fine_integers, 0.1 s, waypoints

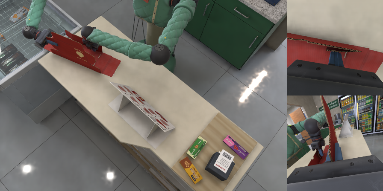R 778 -346 168, -10 99 1, 99 10 -4, 2. L 617 -186 35, -12 -1 -99, -8 100 0, 0. Base. Camera 1377 581 1499, -39 -18 -90, -51 86 5
77793,-34631,16783,-11493,-12228,-11057,241,61722,-18551,3497,1253,-30161,93,0,0,0,0

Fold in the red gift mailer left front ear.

77801,-34626,16191,-11528,-12281,-10959,0,61751,-18575,3413,1252,-30156,91,0,0,12,11
